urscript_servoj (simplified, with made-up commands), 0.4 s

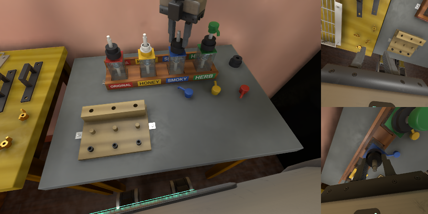R joints 109 29 -110 79 108 -83 92, 519 -154 947, 0 0 -100, -71 -71 0, 37. L joints 115 68 -83 113 112 -113 -128, 350 300 1072, 0 0 -100, 3 -100 0, 45. Torso joints 351. Base. Head -11 56. Camera 110 -14 1212, 55 -11 -83, -20 -98 0
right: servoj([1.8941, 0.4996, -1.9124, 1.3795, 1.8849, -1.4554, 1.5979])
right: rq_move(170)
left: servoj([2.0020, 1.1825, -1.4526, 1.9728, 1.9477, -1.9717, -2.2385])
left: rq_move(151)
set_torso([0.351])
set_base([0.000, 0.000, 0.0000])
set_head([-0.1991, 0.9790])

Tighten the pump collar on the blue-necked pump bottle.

right: servoj([1.9296, 0.4854, -1.9742, 1.3724, 1.9318, -1.4214, 2.1906])
right: rq_move(187)
left: servoj([2.0027, 1.1815, -1.4522, 1.9698, 1.9483, -1.9736, -2.2398])
set_torso([0.350])
set_base([0.000, 0.000, -0.0001])
